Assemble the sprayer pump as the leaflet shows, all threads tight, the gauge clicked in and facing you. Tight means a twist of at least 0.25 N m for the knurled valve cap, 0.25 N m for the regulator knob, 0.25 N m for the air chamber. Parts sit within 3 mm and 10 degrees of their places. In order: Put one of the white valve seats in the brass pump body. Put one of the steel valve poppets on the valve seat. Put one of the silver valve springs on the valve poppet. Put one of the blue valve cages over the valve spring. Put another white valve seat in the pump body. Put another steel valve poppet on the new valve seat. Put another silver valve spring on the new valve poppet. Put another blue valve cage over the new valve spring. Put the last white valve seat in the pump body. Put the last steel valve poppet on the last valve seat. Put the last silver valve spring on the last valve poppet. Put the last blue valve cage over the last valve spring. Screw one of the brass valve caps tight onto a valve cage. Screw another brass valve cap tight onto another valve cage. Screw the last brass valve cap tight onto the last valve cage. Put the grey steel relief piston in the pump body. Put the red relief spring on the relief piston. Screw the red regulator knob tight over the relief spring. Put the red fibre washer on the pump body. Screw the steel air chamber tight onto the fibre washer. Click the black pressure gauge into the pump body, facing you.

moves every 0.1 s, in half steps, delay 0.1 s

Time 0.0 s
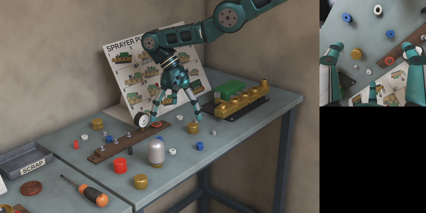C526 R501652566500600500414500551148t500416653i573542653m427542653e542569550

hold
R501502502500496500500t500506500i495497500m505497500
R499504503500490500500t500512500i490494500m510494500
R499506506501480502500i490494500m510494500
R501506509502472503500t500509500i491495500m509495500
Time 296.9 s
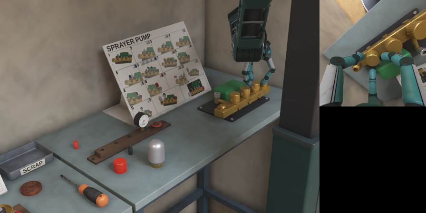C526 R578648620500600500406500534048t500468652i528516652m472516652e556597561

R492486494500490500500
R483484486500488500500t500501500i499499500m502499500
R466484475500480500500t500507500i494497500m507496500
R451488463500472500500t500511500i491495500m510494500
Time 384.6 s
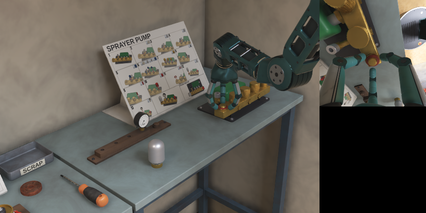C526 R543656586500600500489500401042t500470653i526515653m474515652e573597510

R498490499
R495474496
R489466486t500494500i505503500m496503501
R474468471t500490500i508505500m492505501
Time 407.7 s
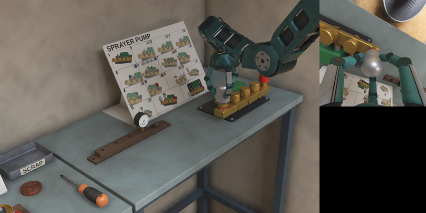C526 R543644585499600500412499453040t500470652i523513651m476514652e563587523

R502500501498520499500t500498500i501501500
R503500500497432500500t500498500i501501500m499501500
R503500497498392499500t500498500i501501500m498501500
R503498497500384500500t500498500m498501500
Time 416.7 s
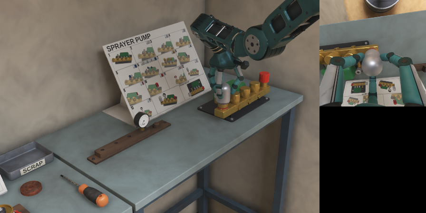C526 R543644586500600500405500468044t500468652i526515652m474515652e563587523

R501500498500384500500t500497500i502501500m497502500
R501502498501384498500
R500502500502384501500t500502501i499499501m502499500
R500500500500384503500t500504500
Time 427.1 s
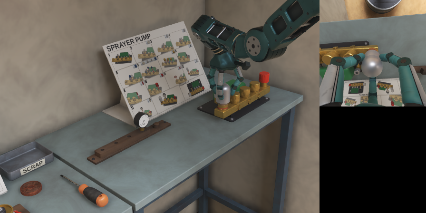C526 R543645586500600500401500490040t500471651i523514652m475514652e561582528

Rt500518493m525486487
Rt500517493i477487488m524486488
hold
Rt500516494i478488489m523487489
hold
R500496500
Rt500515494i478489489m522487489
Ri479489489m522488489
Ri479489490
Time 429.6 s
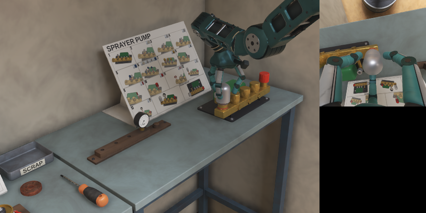C526 R544643586500600500401500488057t500463652i532519652m468518652e561583527

R500488500500492500500
R500488500500490500500
R500490500500490500500
R500490500500490500500
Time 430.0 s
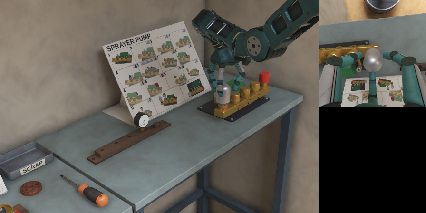C526 R544640586500600500402500482057t500463652i532519652m468518652e561584526

R500488500500490500500
R500488500500492500500
R500488500500492500500
R500488500501490498500
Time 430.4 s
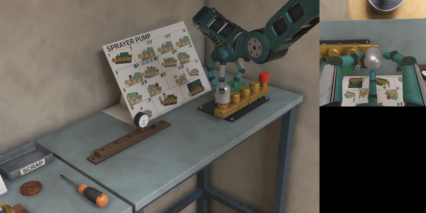C526 R544638586500600500403500475057t500463652i532519652m468518652e562584525

R500488500501490498500
R498490499500492500500
R500490500500492500500
R498484499500492500500
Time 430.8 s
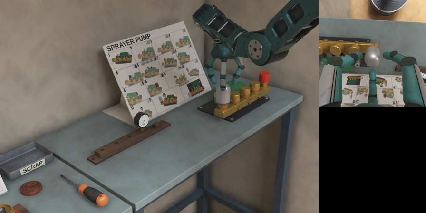C526 R543635586500600500405500468057t500463652i532519652m468518652e562585524

R497476497500494500500
R491474492500492500500t500504500i496498500m504498500
R483474483500486500500
R472478474500478500500t500504500i496498500m504498500
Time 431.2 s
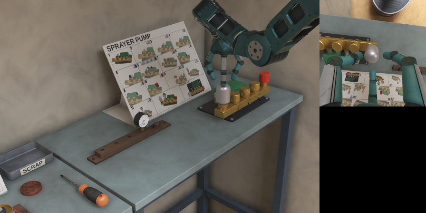C526 R542630584500600500408500462054t500465652i531518652m470518652e561586523

R462486467500470500500t500504500i496498500m504498500
R456494459498468499500t500501500m502499500
R451498455500468500500t500508497i489494496m511494496
R445500453499468502500t500501500i499500500m501500500
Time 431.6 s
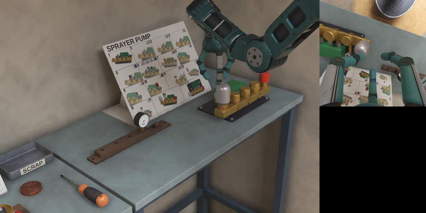C526 R533627577501600500418501443045t500469652i527515652m474515652e558589516

R439500445499470502500t500508498i491495497m509495497
R431502439500474500500t500498502i503502502m496502502
R428506434500480500500t500502500i496498499m504498499
R425514434500488500500t500497502i505503502m495503502
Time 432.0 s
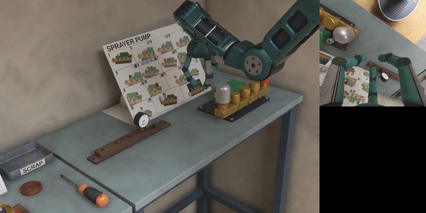C526 R519628564500600500432501427034t500473651i521512651m479512651e554590509

R426522435
R430532438499502502500
R434542441499508502500t500499500
R445540450499512502500
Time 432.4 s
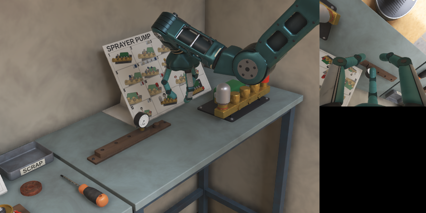C526 R503634550500600500434501425041t500471653i525514652m475514652e546588503

R461530466499510502500
R478518482500506500500
R493508492
hold
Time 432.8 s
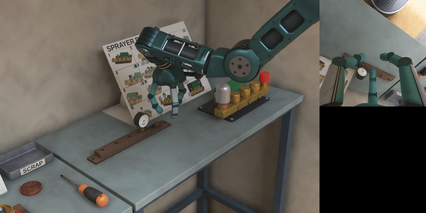C526 R496640544501600500429501430042t500471653i525515652m475515652e542586501

R500498500499500502500
hold
hold
hold
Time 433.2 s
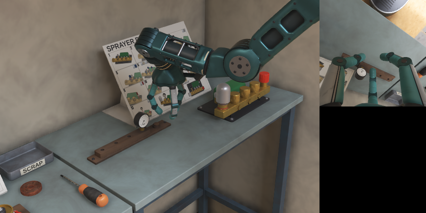C526 R496639543500600500429500430042t500471653i525515652m475515652e542586502

hold
R500502503
hold
R500502500
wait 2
B501500500
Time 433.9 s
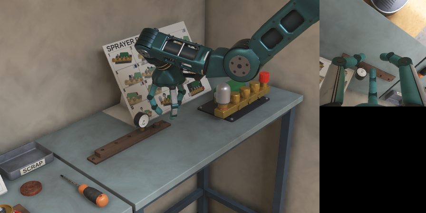C526 R496640544500600500429500430042t500471653i525515652m475515652e542586502

B509500500
B524500500
B539500500
B548500500
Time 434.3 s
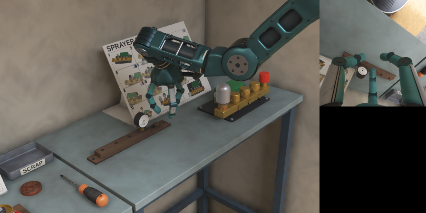C526 R493639548499600501429500430042t500471653i525515652m475515652e536586509

B551500500
B546500500
B534500500
B518500500
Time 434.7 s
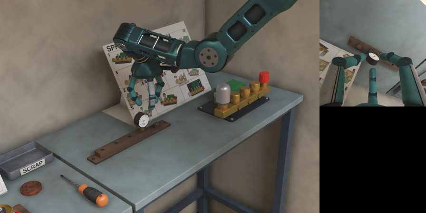C526 R477641566501600499429500430042t500471653i525515652m475515652e523586523

hold
hold
hold
hold
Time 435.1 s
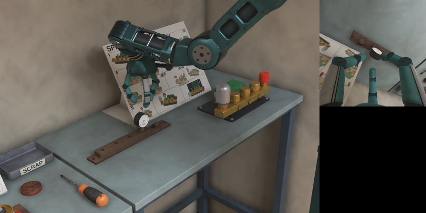C526 R477639566500600500429500430042t500471653i525515652m475515652e522586524

hold
hold
hold
hold
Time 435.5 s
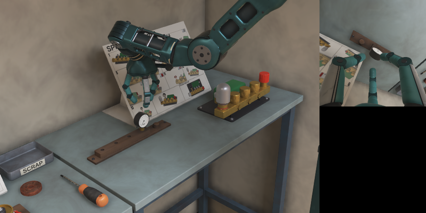C526 R476640567500600500429500430042t500471653i525515652m475515652e522586524

R503508497
R500518500
R499516502
R499510502
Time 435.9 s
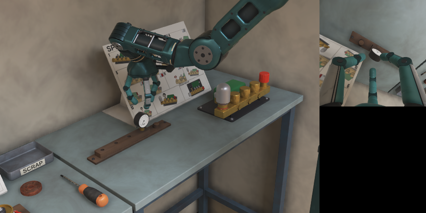C526 R476642566500600500429500430042t500471653i525515652m475515652e523586524

hold
hold
hold
hold
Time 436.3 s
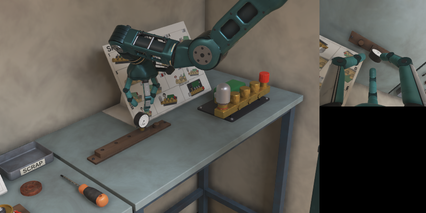C526 R476643566500600500429500430042t500471653i525515652m475515652e523586524

R497520500
R497540500
R500550500
R500550500t500503500i498499500m502499500
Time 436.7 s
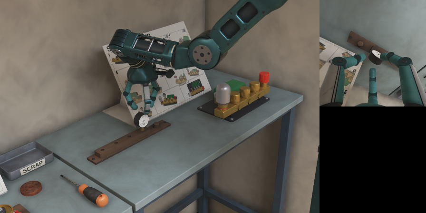C526 R476649566500600500429500430042t500471653i525515652m475515652e522586524

R500538500t500505500i496498500m504498500
R500520500t500505500
R500508500t500505500i496497500m504498500
Rt500505500i496497500m504498500
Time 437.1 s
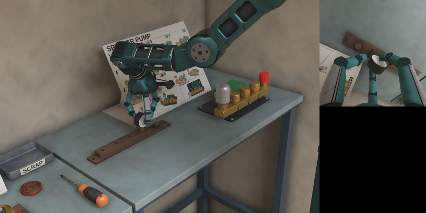C526 R476656566500600500429500430034t500476653i522513652m478513652e521585525

Rt500505500i496497500m504498500
Rt500505500i496497500m504498500
Rt500505500i495497500m504498500
Rt500501500i499500500m502499500
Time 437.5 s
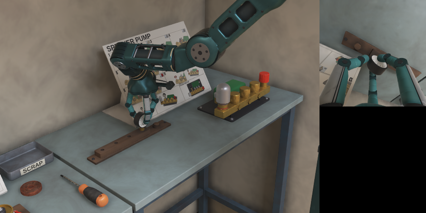C526 R476656566500600500429500430024t500481653i518511653m482511653e521585525

Rt500507496i490494494m510494495
Rt500515492i480488488m519489489
Rt500521488i473484482m526485482
Ri474485483
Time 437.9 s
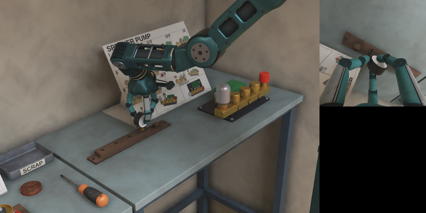C526 R476656566500600500429500430020t500483651i516510652m483510652e521585525

R500498500t500515492i478488487m521488487
R500488500t500512495i482490490m517490491
R500478500m517490490
R502472501t500512494
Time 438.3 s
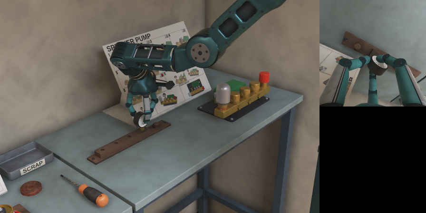C526 R476654566500600500429500430019t500484651i516509652m483510652e522585525

R503468503
R514462509t500514493i479488488m520489488
R525462517t500516491i477487485m523487486
R543468530t500518490i474486483m525486484
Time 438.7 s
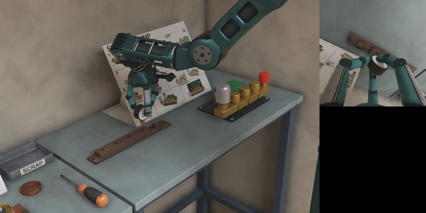C526 R478647568500600500429500430019t500484651i516509652m483510652e524587525

R560474541
R573480549499500502500
R583484557i475486483
R586486559
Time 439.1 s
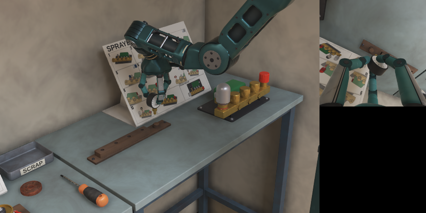C526 R491642577499600499429499430019t500484651i516509652m484509652e534592527

R586486559
R586486559500500500500
R584484558
R584486558500500500500
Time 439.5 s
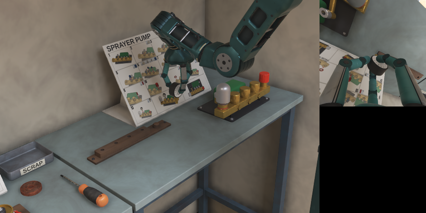C526 R511638590498600499429498430019t500484651i516509652m484509652e544595531

R586486559
R586486559
R584486558500500500500
R581488556
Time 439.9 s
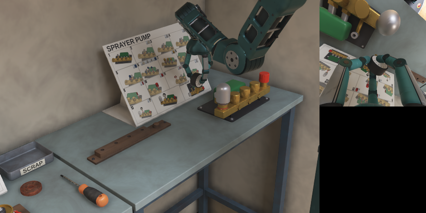C526 R529635603498600498429498430019t500484651i516509652m484509652e551595537

R574494552502500501500i474487484m525487484
R552504537i474487484m525487484
R532510521500500500500i474487483m526487483
R514506509i474487483m526487483
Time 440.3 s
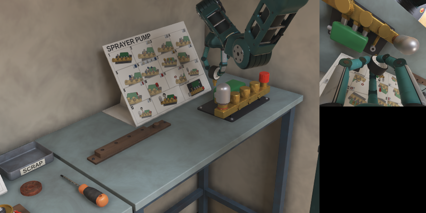C526 R543635612497600498429497429019t500484651i516509652m484509652e556594542

Ri474487484m526487484
R498500499i474487484m526487484
Ri474487484m526487484
Ri474487483m526487483
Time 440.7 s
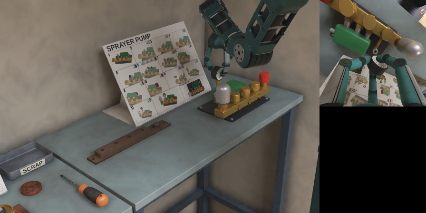C526 R544636613497600498429497429019t500484651i516509652m484509651e556594542

Ri474487483m526487483
R500508500t500517491i474487484m526487484
R503524500500500503500i474487484m526487484
R503532500i474487484m526487484
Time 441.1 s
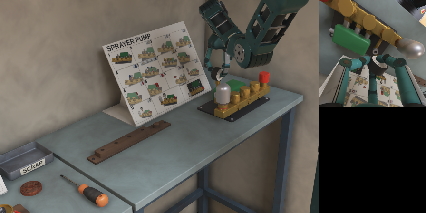C526 R544638613497600498429497429019t500484651i516509652m484509651e557594541

R502528501499500502500i474487483m526487483
R500522500i474487483m526487483
R500518500i474487483m526487483
R500516500i474487483m526487483
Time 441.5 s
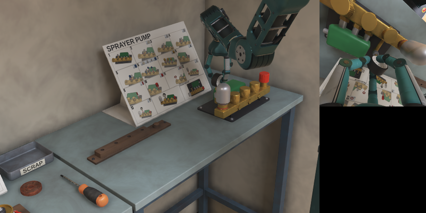C526 R545644613496600498429496429019t500484651i516509652m484509651e557594541

R501514498i474487483m526487483
R501510498i474487483m526487483
Ri474487483m526487483
R500500500i474488483m526487483
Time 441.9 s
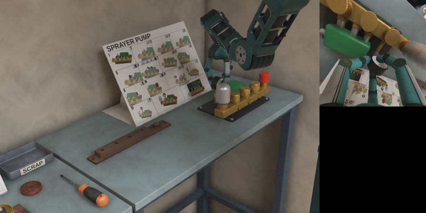C526 R545646613496600498429496429019t500484651i516509652m484509651e557595540

Ri474488483m526487483
Ri474488483m526487483
R500502500i474488483m526487483
R500506500i474488483m526488483
R500508500i474488483m526488483
R500512500i474488484m526488484
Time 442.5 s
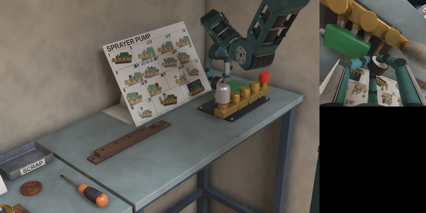C526 R545646613496600498429496429018t500484651i516509651m484509651e557595540

R500516500i474488484m526488484
R500518500i474488484m526488484
R498520499i474488484m526488484
R498524499i474488484m526488484
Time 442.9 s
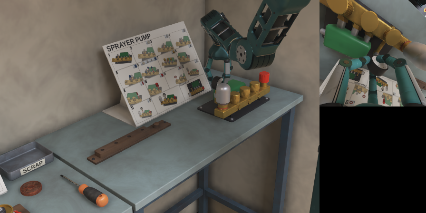C526 R545647613496600499429496429018t500485651i516509651m484509651e557594541

R498524499i474488484m526488484
Rt500518491m524486485
R498520499
R498514499
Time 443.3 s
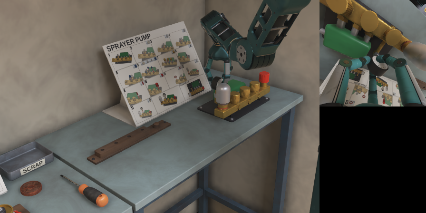C526 R545647613496600499429496429018t500485651i516509651m484509651e557594541

R498508499
R498502499
R498498499
R500492500
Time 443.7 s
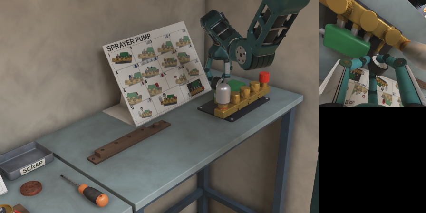C526 R545646613496600498429496429018t500485651i516509651m484509651e557595540

R500490500
hold
hold
Rt500509495i487492493m513492493
Rt500500499i499500500m501500500
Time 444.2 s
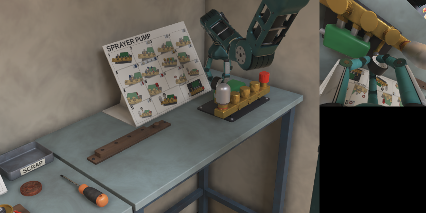C526 R545646613496600498429496429019t500484651i516509652m483510652e557595540

Rt500499500i501500500m499500500
Rt500499500i501501500m499501500
Rt500498500i501500499m498501499
Rt500497500i501501499m498501499
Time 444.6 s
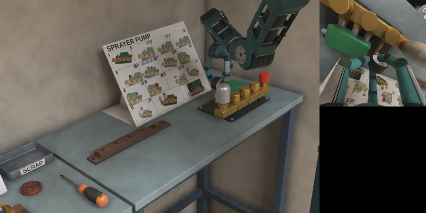C526 R545645613496600498429496429024t500482652i519511652m481511652e557594541

Rt500490500i507504499m492505499
Rt500490501i508504500m493504501
Ri505503501m495503501
hold
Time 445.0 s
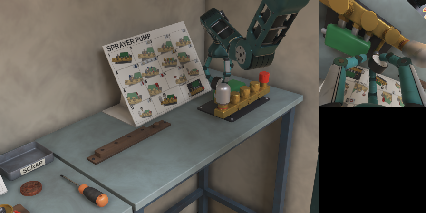C526 R545645613496600498429496429041t500472652i525515652m475515652e557594541

R501492498
R501474498t500499500
R500460497
R500454497
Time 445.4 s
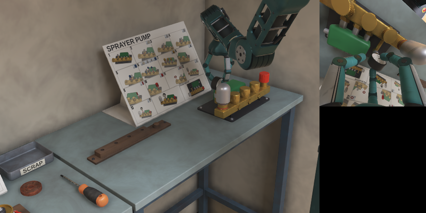C526 R545640613496600498429496429042t500471652i525515653m475515652e557594541

R503456484500496500500
R509458464501488498500
R515464437500482497500
R520466418500476497500
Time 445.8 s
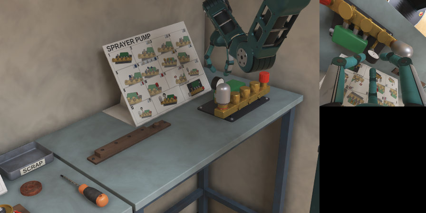C526 R546631605497600499435497424042t500471652i525515653m475515652e559597536

R523468408501472498500
R524470404501472498500
R523472405500472497500
R522474410500472497500
